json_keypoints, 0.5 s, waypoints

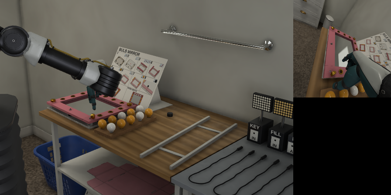R 418 -455 118, 0 1 -100, 100 9 0, 55, tips 16 -2 124, 15 93 127, 6 44 75, -10 40 66, -21 39 59. Base. Camera -1367 -334 779, 92 -20 -34, -21 -98 -1
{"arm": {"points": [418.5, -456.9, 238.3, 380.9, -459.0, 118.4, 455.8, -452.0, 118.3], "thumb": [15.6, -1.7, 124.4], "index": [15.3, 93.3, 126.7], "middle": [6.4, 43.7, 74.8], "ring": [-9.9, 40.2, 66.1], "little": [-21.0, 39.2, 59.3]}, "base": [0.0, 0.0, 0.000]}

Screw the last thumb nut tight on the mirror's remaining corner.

{"arm": {"points": [401.2, -500.0, 226.4, 387.0, -461.9, 110.6, 437.2, -469.5, 113.2], "thumb": [15.2, 16.6, 124.3], "index": [14.9, 78.1, 125.5], "middle": [6.2, 43.3, 75.1], "ring": [-10.0, 40.3, 65.7], "little": [-21.4, 39.1, 59.0]}, "base": [0.0, 0.1, 0.000]}
